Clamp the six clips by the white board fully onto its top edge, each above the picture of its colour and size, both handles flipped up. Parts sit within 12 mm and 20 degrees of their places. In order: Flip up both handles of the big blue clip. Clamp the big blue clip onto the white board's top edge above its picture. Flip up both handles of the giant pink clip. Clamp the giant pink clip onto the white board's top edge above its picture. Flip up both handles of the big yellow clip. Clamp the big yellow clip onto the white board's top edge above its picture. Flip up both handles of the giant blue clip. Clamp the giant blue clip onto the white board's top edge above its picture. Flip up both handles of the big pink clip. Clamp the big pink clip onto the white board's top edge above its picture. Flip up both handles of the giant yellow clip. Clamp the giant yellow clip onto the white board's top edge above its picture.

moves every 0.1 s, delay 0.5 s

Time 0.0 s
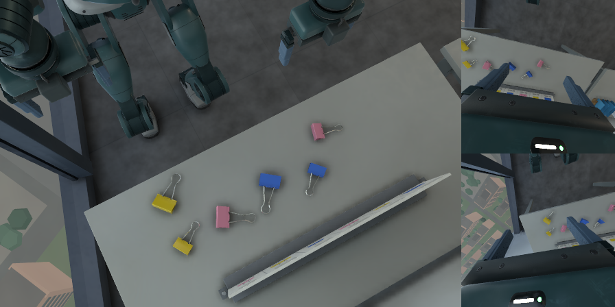C576 R437655310501600500590500544110e368628314 L540672342499600501589500545110e555629414

hold
B502502500
B506506500
B512511501
B519517501
B525522501
B530527501
B533531502
B537534502
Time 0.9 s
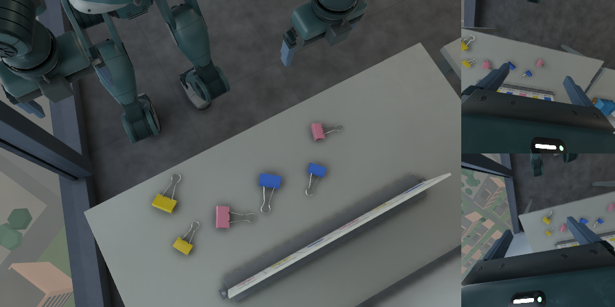C576 R439655309501600500590500544110e369628314 L542671341500600501589500545110e556629413

B540536502
B541537502
B541538502
B540537502
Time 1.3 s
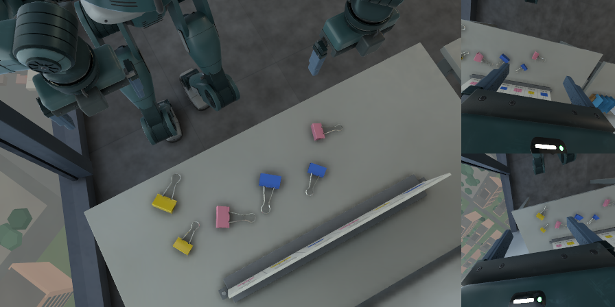C576 R453655304501600500589500545110e381628309 L555671336499600501589500546110e568629409

B539535502
B536533502
B533530502
B528526501
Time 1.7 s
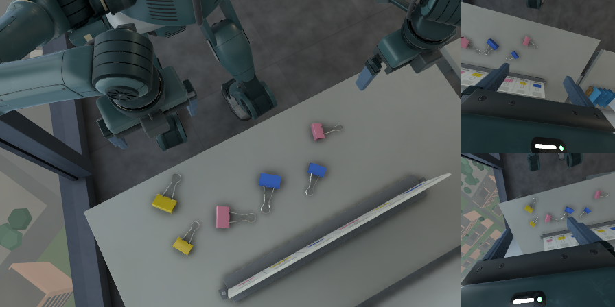C576 R475655296501600500589500545110e402628301 L577672329499600501589500546110e589629402

B523521501
B517516501
B511510501
hold
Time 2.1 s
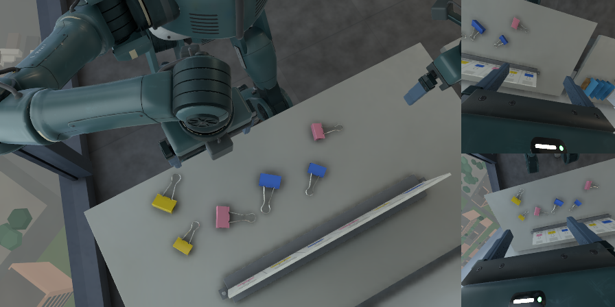C576 R496655288501600500589500546110e424628293 L598672322499600501588500547110e610629395

hold
hold
hold
hold
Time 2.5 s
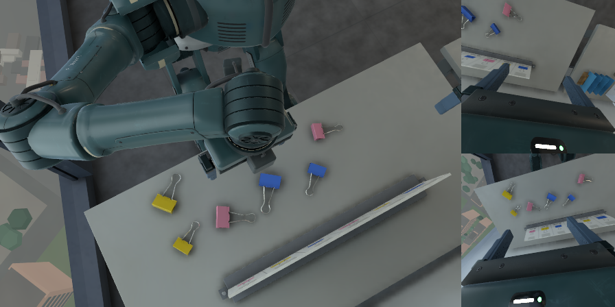C576 R508655284500600500589500546110e437628288 L610672318499600501588500547110e623629391

hold
hold
R507510503500502500489e501495503 L498502503499494502500
R515523506501506500479e505495502 L496505506498485505500
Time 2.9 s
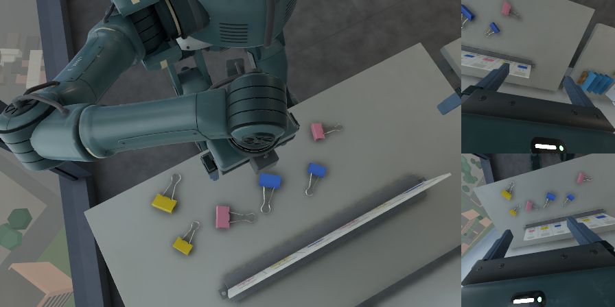C576 R508655284501600500589500546110e439628287 L610671318499600501588500547110e624629390

R526538511501511500500e513500497 L494509510497472509500
R533549514502515500481e522505491 L492512513497462513487
R537556515502517500500e528508489 L490513515499456516500
R537557515502517499487e531510490 L490512515501455517468
R536557514502517499500e533512491 L490512514503456518500
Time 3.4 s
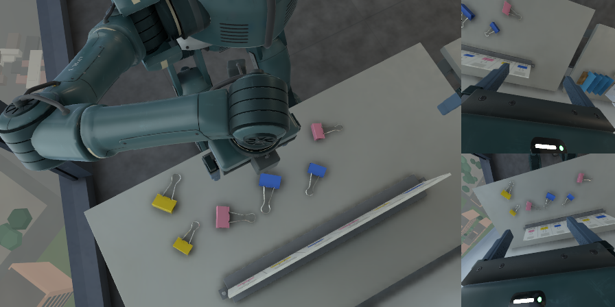C576 R510657284501600500589500545106e439627288 L610672319498600500587501550110e625629391

R536558513502517499490e537514491 L490512515504456519465
R536558512502517500500e540516493 L490512515507457521500
R535557512502517500500e541519495 L491511514508460521462
R535559511502518500500e542523496 L493509510508469517500
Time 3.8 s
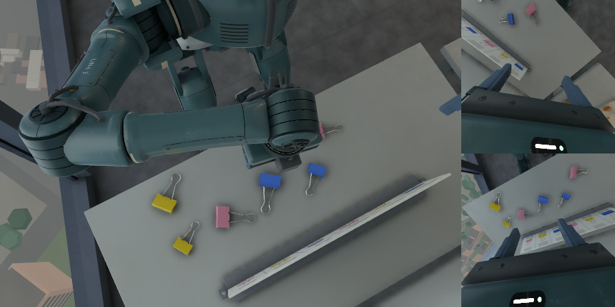C576 R522676290500600502596499527078e447629285 L607676324483598492551515585099e628633401

R534559509502517500500e541526498 L495505507506479512500
R532561506502517500500e540530500 L497502503503489506500
R529559504502517500500
R520546500501513499500 L500500500
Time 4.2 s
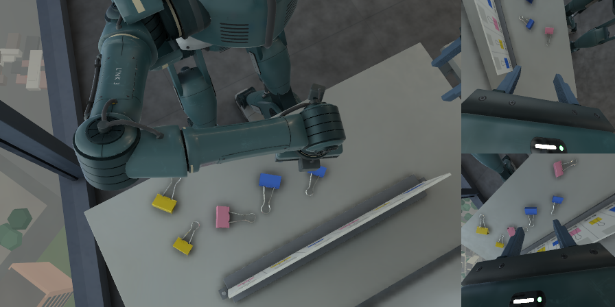C576 R537700295501600505600498503059e463634282 L602681330466592482487514598063e631641413

R512531498501509499500
R505514497
R502505499500502500500
R500500499
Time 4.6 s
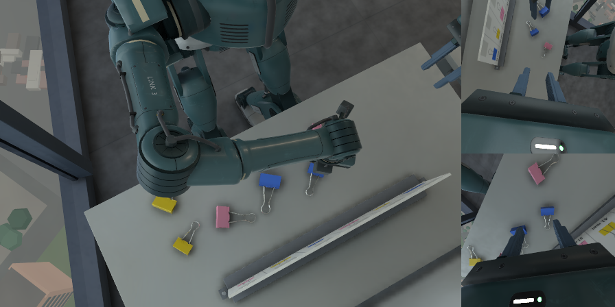C576 R551725299502600507598500479059e480645281 L600684333456587476453500588034e632647420

hold
hold
hold
R500509500500499500500
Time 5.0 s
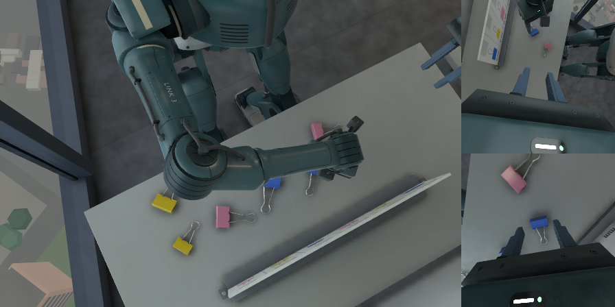C576 R557739299503600509594500465059e488654281 L600684333456587476453500588034e632646420

R500519500500498500500
R500524501
R500523500
R500517500
R500510500500500500460
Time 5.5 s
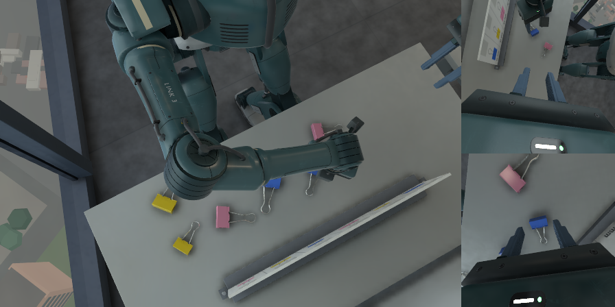C576 R557739299503600509594500465059e488654281 L600684333456587476453500588034e632646420

R500504500500500500460
R500501500500500500460
R499500500500500500460
R499500500500500500460
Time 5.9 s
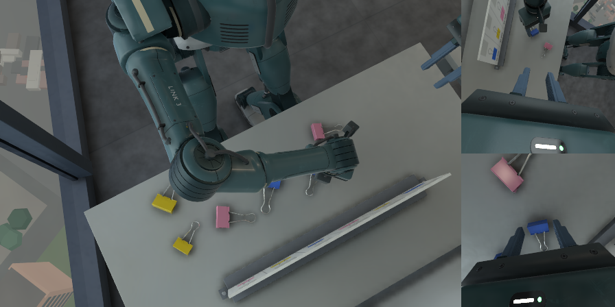C576 R557748299503600509594500466059e489659281 L600684333456587476453500588034e632646420

hold
R499500500500501500500
R496498498501507499500
R491495497502516499500
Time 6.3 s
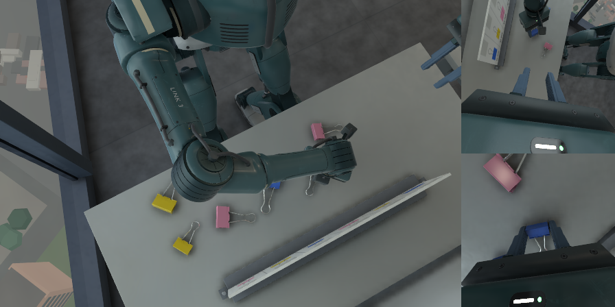C576 R557750299503600509594500466041e490661281 L600684333456587476453500588034e632646420

R484491495504530498500e478486493
R480487493506542498500 Le501503499
R477484493509549498500
R478484494511549499500
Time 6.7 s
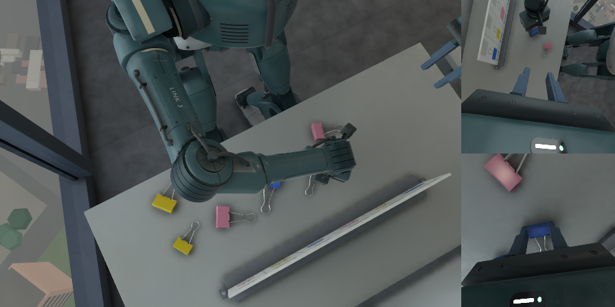C576 R557750299503600509594500465040e490660281 L600684333456587476453500588034e632646420

R479483494512548500500
R479481494513548501500
R480479496514548501500e464483501
R482478497516548502500e465483503
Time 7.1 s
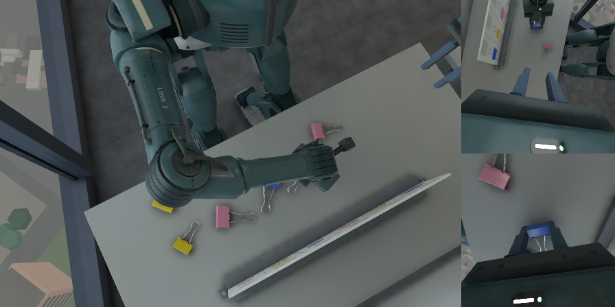C576 R550746297512599512567501426040e481655278 L600684333456587476453500588034e632647419

R484476498518547502500e466485505
R485475498519547503500 L502501501
R489473500521546503500e465494506 L509499505500500501500
R492472503522544504500e468497506 L513497507499500502500
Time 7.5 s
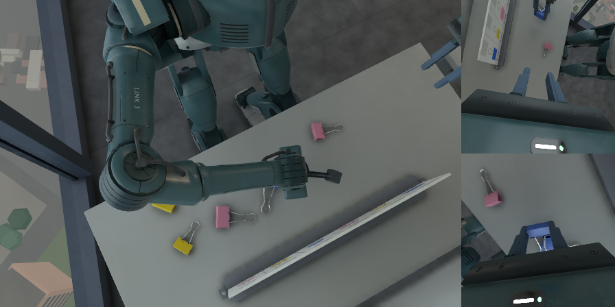C576 R540738294523596518504517402040e464650276 L600684333456587476453500588034e632647419

R496470505524544505500e474494507 L496493497498500504500
R501470507524543505500 L471490485497500506500
R506472509526543505500 L453492476497500507500
R511474511527542506500 L449497472496500507500
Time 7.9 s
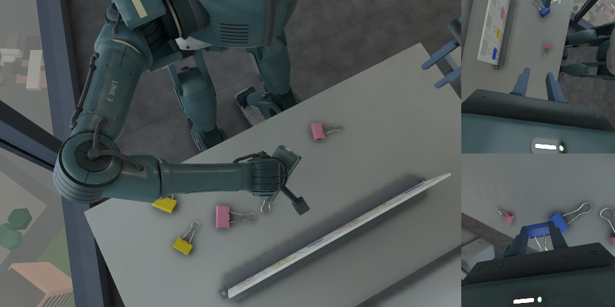C576 R534728293535591522442539429040e450643278 L601684333456587476453500588034e632647420

R517479513528540507500 L448503472496500507500e497482471
R522483515530540507500 L447508472496500507500
R525489516531539507500 L449513473496500507500
R525494515531536507500 L452518475496500507500
